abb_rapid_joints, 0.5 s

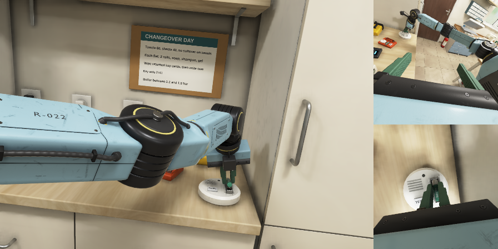R joints 67 55 -52 37 -114 66 -28, 554 -671 55, 37 -18 -91, 4 -98 21, 13. L joints 61 3 -20 90 -82 94 -23, 424 -44 343, -27 -91 -31, -96 23 17, 110. Torso joints 276. Camera -154 -565 390, 97 4 -26, 6 -99 10
T_ROB_R: MoveAbsJ [67.1,55.3,-51.7,36.5,-114.0,66.3,-27.5], vmax, fine, tool0;
T_ROB_R: g_MoveTo 12.9;
T_ROB_L: MoveAbsJ [60.6,3.2,-20.4,90.5,-82.2,93.7,-23.3], vmax, fine, tool0;
T_ROB_L: g_MoveTo 110.0;
Set_torso [276.0];

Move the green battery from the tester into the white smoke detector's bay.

T_ROB_R: MoveAbsJ [56.6,61.9,-48.3,48.4,-109.2,55.7,-22.3], vmax, fine, tool0;
T_ROB_R: g_MoveTo 0.0;
T_ROB_L: MoveAbsJ [60.7,3.1,-20.5,90.2,-82.3,93.7,-23.5], vmax, fine, tool0;
